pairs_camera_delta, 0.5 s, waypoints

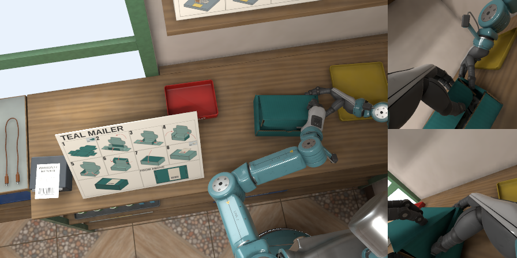R 422 -80 1430, -90 37 22, -22 -84 49, 94, tips 19 -9 124, 21 100 126, 4 100 125. L 389 -39 1368, -1 -6 100, -30 95 5, 48, tips 16 -15 125, 21 -80 125, 4 -77 125. Base. Camera 2196, 0 -31 -95

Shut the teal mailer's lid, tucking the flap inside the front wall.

R: position x=+6 y=-3 z=-9 rotation rx=+0.5 ry=+0.1 rz=-0.7 grip=-2 thumb thumb_x=-4 thumb_y=+1 thumb_z=-1 index index_x=+0 index_y=+3 index_z=-1 | L: position x=-13 y=+23 z=+15 rotation rx=-4.9 ry=+0.0 rz=+0.5 grip=-3 thumb thumb_x=-1 thumb_y=-2 thumb_z=+0 index index_x=+0 index_y=+1 index_z=+0 middle middle_x=+0 middle_y=+0 middle_z=+0 | base forward=+0 left=+0 turn_left=+0.0
